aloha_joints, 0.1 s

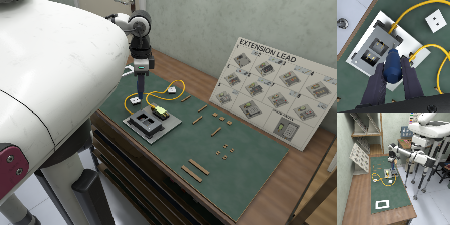R joints -63 103 72 127 -111 -99 -6, 592 -14 172, -2 4 -100, 88 48 0, 22. Torso joints 553. Base. Camera -12 -348 636, 71 26 -65, 37 -93 2
[-1.094, 1.789, 1.254, 2.214, -1.943, -1.725, -0.109, 0.20, 0.553, 0.000, 0.000, 0.000]

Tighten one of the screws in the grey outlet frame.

[-1.094, 1.776, 1.248, 2.229, -1.925, -1.729, 0.418, 0.11, 0.553, 0.000, 0.000, 0.000]
